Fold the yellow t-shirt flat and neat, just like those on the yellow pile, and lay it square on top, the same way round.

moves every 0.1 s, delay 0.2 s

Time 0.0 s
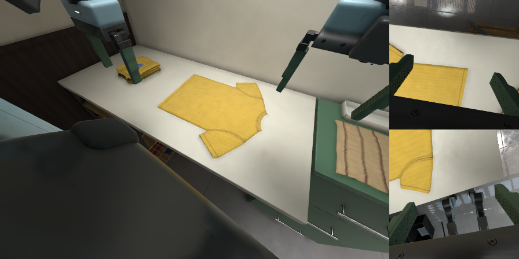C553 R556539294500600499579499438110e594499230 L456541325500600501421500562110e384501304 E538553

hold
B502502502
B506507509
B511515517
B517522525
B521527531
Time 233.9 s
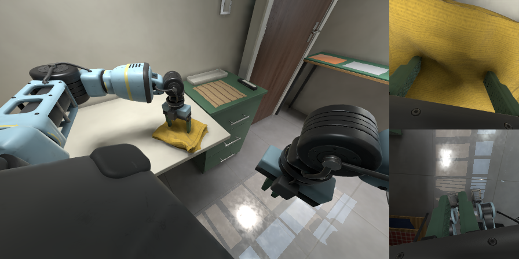C544 R549587280505600506574500433014e602525224 L483606358501600500589499455090e410542335 E542545

L513502494500510499500
L513502495500510500500
L512502496500509500500
L512502495500509500500
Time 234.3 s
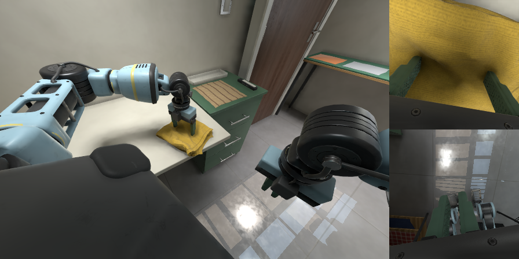C544 R549587280505600506574500433014e602525224 L489606356502600499582498442090e414542337 E542545

L511502495499509500500
L511502496499508499500
L510502496500507499500
L509502496500507500500
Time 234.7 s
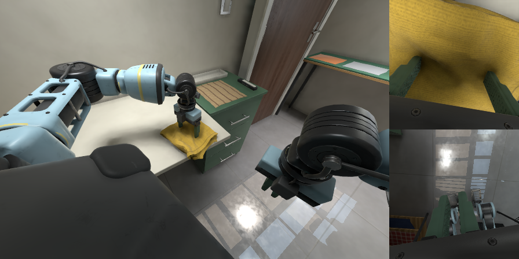C544 R549587280505600506574500433014e602525224 L494606354501600499573499432090e419542339 E542545

L508502497500506500500
L506502498499505500500
L504502498499503500500
L502502499
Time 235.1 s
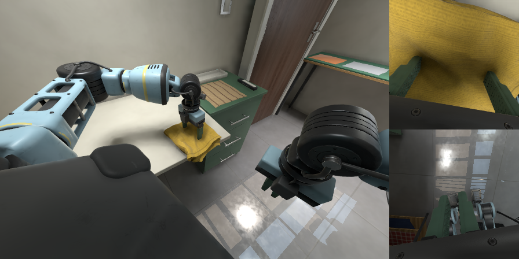C544 R549587280505600506574500433014e602525224 L498606352501600499566499425090e422542340 E542545

hold
L500502500
L500502500500501500500
L502502499500502500500
L504502498500503500500
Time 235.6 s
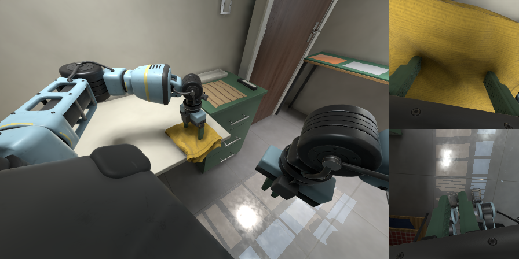C544 R549587280505600506574500433014e602525224 L499606352501600499564499423090e423542340 E542545

L506502498500504499500
L507502497500506499500
L508502496499507500500
L509502496499507500500
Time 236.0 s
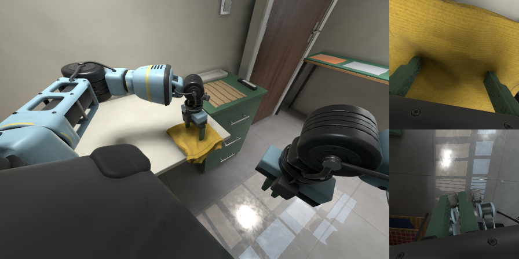C544 R549587280505600506574500433014e602525224 L501606351501600499560499420090e424542340 E542545

L509502497500506500500
L507502498500505500500
L505502498500504500500
L503502498
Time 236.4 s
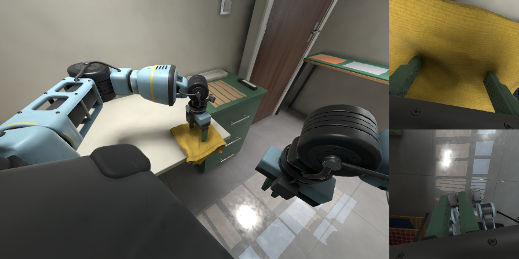C544 R549587280505600506574500433014e602525224 L504606350501600499552499415090e428543341 E542545

L502502499499501500500
L501502499499501500500
hold
hold
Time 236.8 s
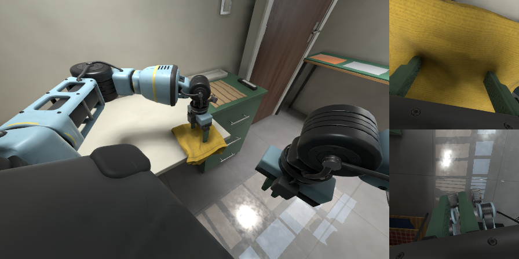C544 R549587280505600506574500433014e602525224 L505606349501600499550499413090e429543341 E542545

hold
R494503504503501502540
R488506507506503504540
R484507509508503505540
R482508511509503505540
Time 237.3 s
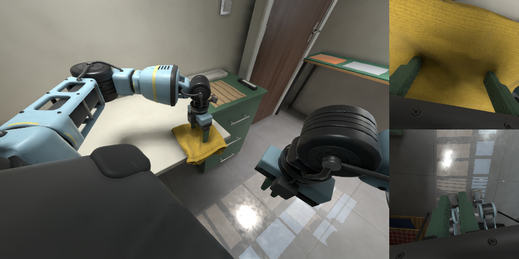C544 R548587280504600507574502433015e602526224 L505606349501600499550499413090e429543341 E542545

R479510513511504506540
R478510513512505507540
R476510514512505507538
R475511515513505508500
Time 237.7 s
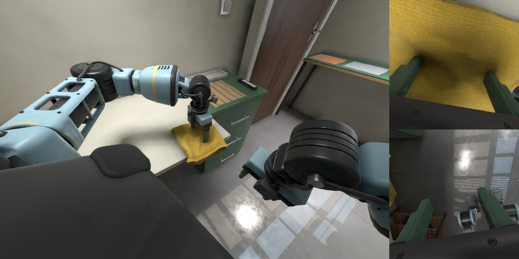C544 R540591285497598521569518430073e602530225 L505606349501600499550499413090e429543341 E542545

R474511515513505508500
R475511515513506508500
R474511515514506508500e494520508
R474511515514505508500
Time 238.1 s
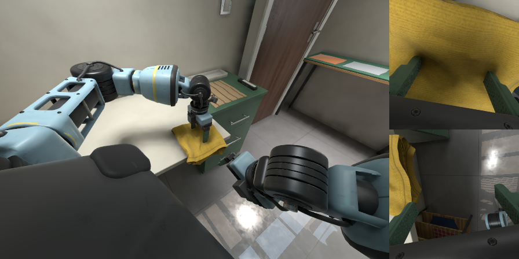C544 R529595291488591540561538430110e601538228 L506606349501600499550499413090e429543341 E542545

R475510515514505508500
R476510515513505507500
R477509514513505507500
R479509513512505507500
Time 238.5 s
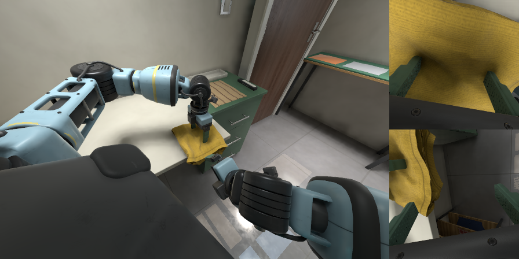C544 R518600298482579559549559436110e597549232 L506606349501600499550499413090e429543341 E542545

R481508512511505506500
R483507511510504505500
R486505508508503504500
R489502505506502503500e492489511
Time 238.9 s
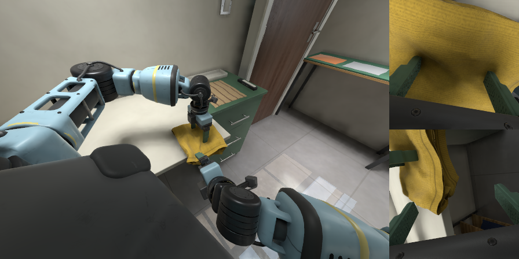C544 R509604304480565574537574444110e591563235 L506606349501600499550499413090e429543341 E542545

R493502503504501502500e493452521
R499502502e495460515 L500502500
Re498484505
R501501500
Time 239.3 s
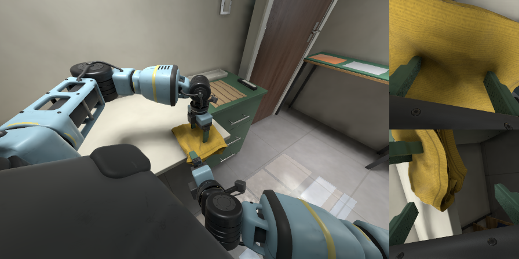C544 R503606307480556580532581451110e586558240 L505606349501600499550499413090e429543341 E542545

hold
hold
hold
hold
hold
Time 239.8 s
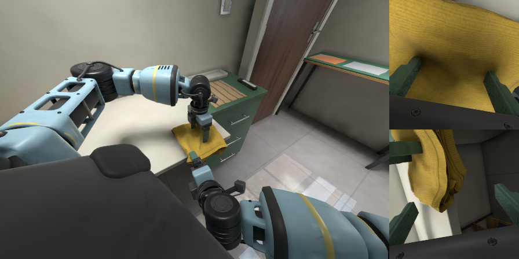C544 R504606307480556580532581451110e586554241 L506606349501600499550499413090e429543341 E542545

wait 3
R498500502
R495500505
R493500507500501501500
R492500507
R493500508
R493500509
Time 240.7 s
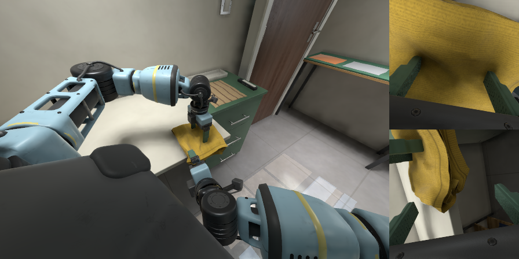C544 R502606309480556580531581451110e584555242 L506606349501600499550499413090e429543341 E542545

R492500511
R493500512
R494501514
R494502515
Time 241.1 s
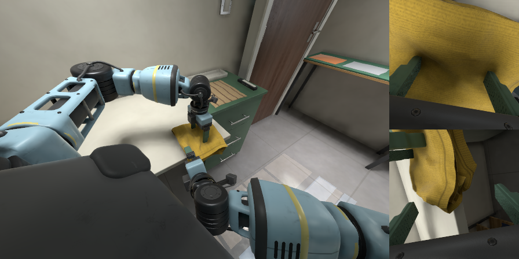C544 R499606313480556580530582451110e580555245 L506606349501600499550499413090e429543341 E542545

R494502514
R494502513e491498505
R496502511e493498504
R497502509e494500503
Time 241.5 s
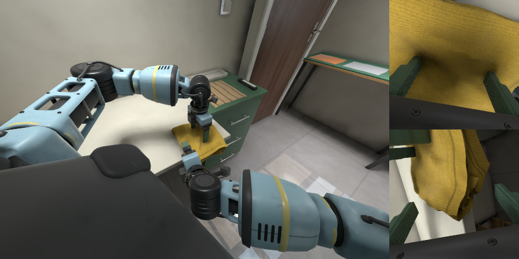C544 R496607319480556580530582451110e576556247 L506606349501600499550499413090e429543341 E542545

R498502507e496501502
R498502506e496501502
R498502505e497502501
R499502504e497501501
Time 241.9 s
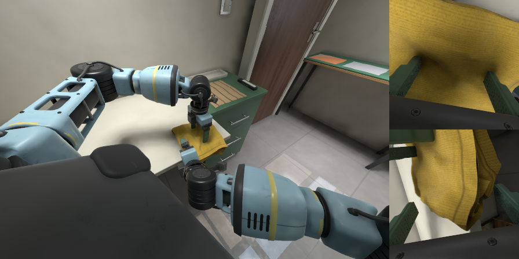C544 R494607323480556580530582451110e573556249 L506606349501600499550499413090e429543341 E542545

R500502503
R500502502
hold
hold
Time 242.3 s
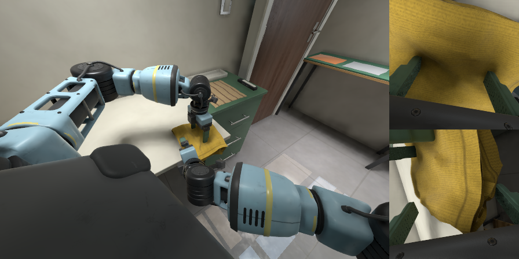C544 R494608325480556580530582451110e572556249 L506606349501600499550499413090e429543341 E542545

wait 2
R500502503
R500503506
R500504507
R500504507501500500500
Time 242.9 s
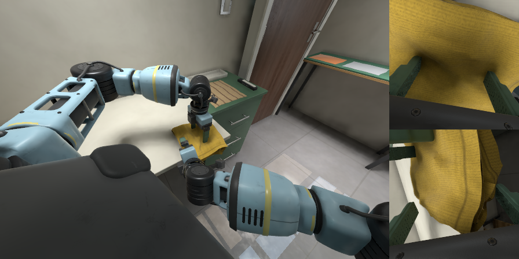C544 R494609326480556581530582451110e571557249 L506606349501600499550499413090e429543341 E542545

R500502504
hold
hold
hold
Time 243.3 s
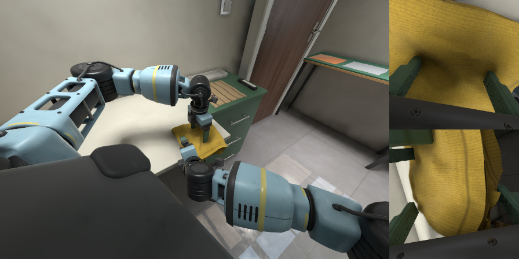C544 R494610328480555581530582451110e570558249 L506606349501600499550499413090e429543341 E542545

R503498499500500500492
R506495497
R507494495500500501492
R506494495499500501492
R504497498500500500492
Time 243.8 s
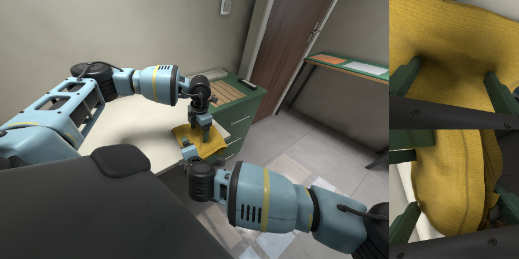C544 R495609327480555581530582452102e571557249 L506606349501600499550499413090e429543341 E542545

R500499500500500500492
R500500500500500500492
R500500500500500500494
hold
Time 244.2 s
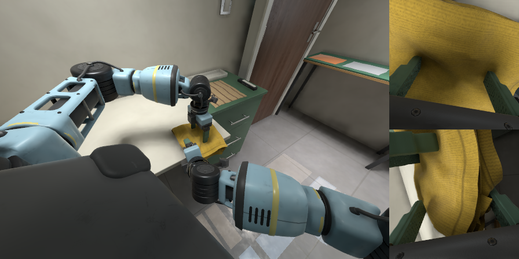C544 R496608326480555581530582451086e574556248 L506606349501600499550499413090e429543341 E542545

hold
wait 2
R500501500
hold
hold
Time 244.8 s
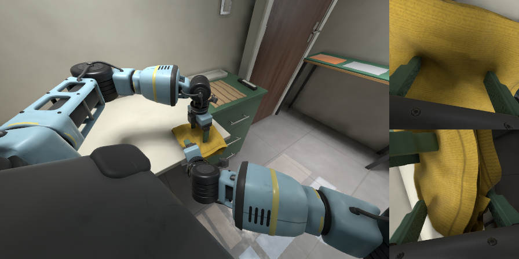C544 R496608326480555581530582451080e574556248 L506606349501600499550499413090e429543341 E542545

hold
R502499499500500500492
R503498497
R504497496500500499492
R504497496
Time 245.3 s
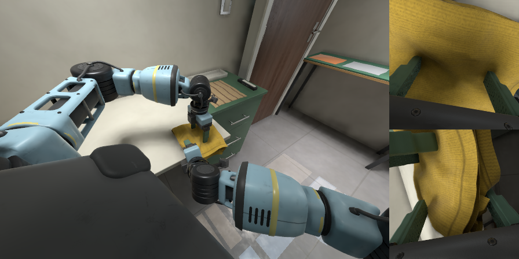C544 R497608326480555581530582451072e574556248 L506606349501600499550499413090e429543341 E542545

R502499498500500500492
R501500500
R500500500500500500492
R500500500
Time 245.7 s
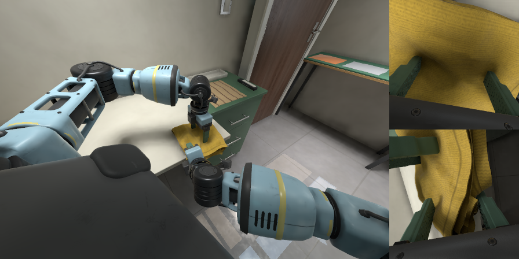C544 R498607324480555581530582451056e576555247 L506606349501600499550499413090e429543341 E542545

hold
hold
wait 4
R500500500500500500492
R501501500
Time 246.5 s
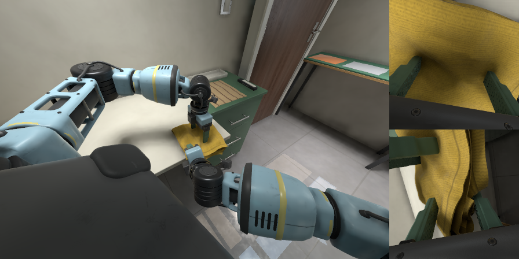C544 R498607324480555581530582451048e576555247 L506606349501600499550499413090e429543341 E542545

R501501499500500500492
R501501499
R501501499500500500492
hold
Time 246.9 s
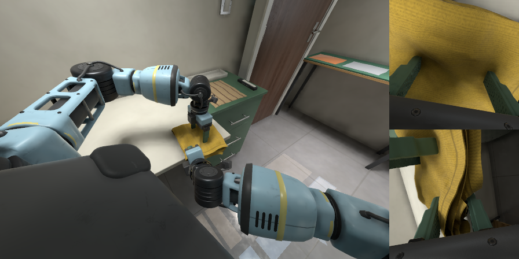C544 R498607324480555581530582451034e576555247 L506606349501600499550499413090e429543341 E542545

R500500500500500500497
R500500500
hold
hold
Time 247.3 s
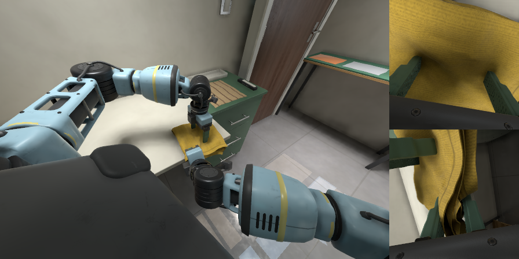C544 R498607323480555581531582451023e576556247 L506606349501600499550499413090e429543341 E542545

hold
hold
R500499500500499500503
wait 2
R500501500500500500497
hold
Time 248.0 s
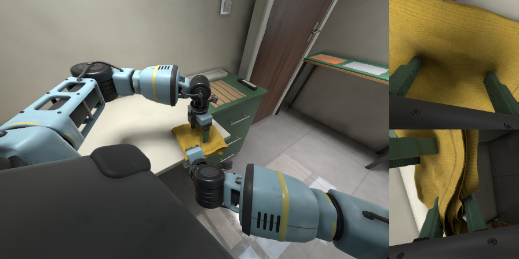C544 R498607323480555581531582452026e576555247 L506606349501600499550499413090e429543341 E542545

hold
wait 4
R500500501500500500503
hold
R500501500500501500492
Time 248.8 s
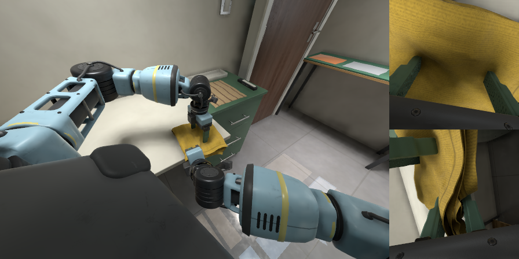C544 R498607323480555581531582452023e576555247 L506606349501600499550499413090e429543341 E542545

R501503499499501501492
R500503499499501501492
R500501500500500500493
hold
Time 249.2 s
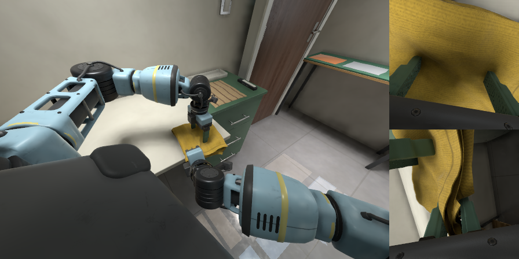C544 R499608323480556581530582451018e576556247 L506606349501600499550499413090e429543341 E542545

R499500502500500500495
hold
R499500502
hold
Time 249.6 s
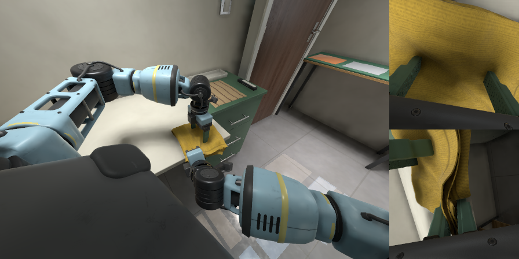C544 R499608323480556580530582451010e576556247 L506606349501600499550499413090e429543342 E542545

R499501502500500500497
R500503501500500500497
R500503501500500500497
R500503501499500500497
